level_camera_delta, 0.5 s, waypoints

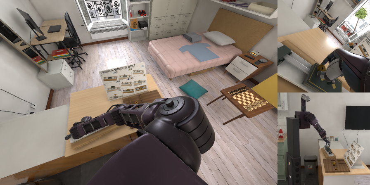R -370 698 200, 1 100 0, -38 0 93, 10, tips 13 24 104, 14 55 106, 5 38 53, -8 35 48, -18 34 43. Base. Head -48 55. Camera 810, 0 82 57, 100 0 0

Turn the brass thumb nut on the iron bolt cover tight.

R501500498499381500505t499497500i501503500m500500500r500499500l500499500 B500500500
